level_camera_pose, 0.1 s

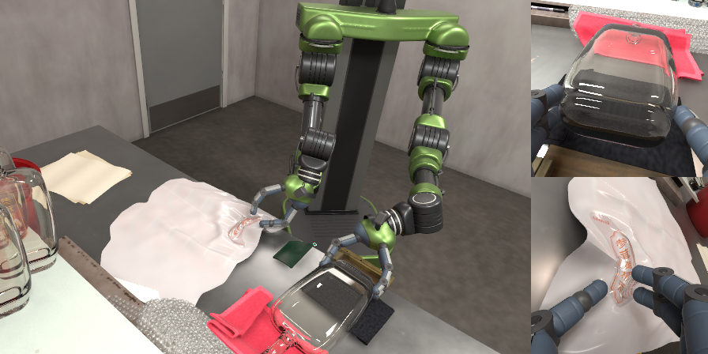R 32 617 761, -80 51 -32, -60 -70 38, 23, tips 0 -20 145, 12 20 147, -12 20 146. L 223 598 560, -55 35 -76, -81 0 59, 103, tips 0 60 146, 12 -59 147, -12 -60 147. Camera 1403, 4 55 84, 100 -7 0
R508654440420551468440430538023t500500500i500500500m500500500 L556649390445535424419500559103t500500500i500500500m500500500

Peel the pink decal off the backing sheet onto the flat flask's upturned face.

R508654440420551469440430538029t500494502 L556650390445535424419500559088t500491501i500506502m500510502
